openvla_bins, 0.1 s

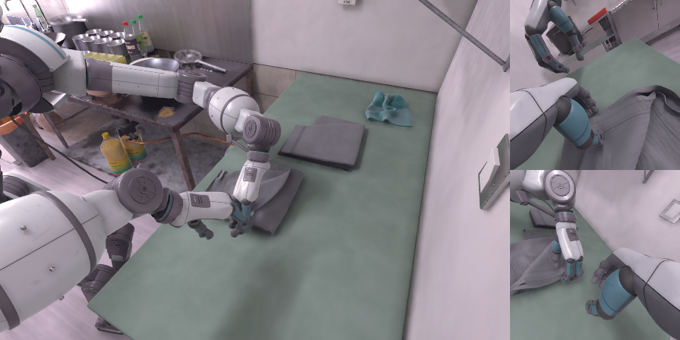R -83 145 677, 12 66 74, 96 -27 8, 39, tips 21 28 153, 30 88 155, 5 88 155. L -23 131 841, 3 78 63, 25 -62 75, 40, tips 21 -28 153, 30 -89 154, 6 -89 154. Base. Camera 697, -5 -73 -68

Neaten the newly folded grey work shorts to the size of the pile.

128 128 128 128 128 128 84 128 128 128 128 128 128 128 128 128 128 128 128 128 128 128 79 128 125 128 128 130 128 128 129 128 128 128 128
